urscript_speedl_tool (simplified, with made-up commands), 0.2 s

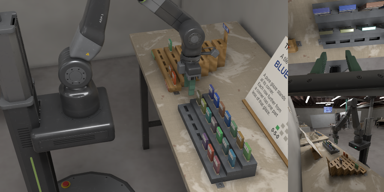R 145 842 1185, 0 100 1, 20 1 -98, 45. Base. Camera 1802, -2 59 80, 100 3 0

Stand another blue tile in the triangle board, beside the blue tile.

speedl(in_tool([0.001, 0.240, -0.003, 0.00, 0.00, 0.00]), a=5)
rq_move(151)
set_base([0.000, 0.000, 0.00])
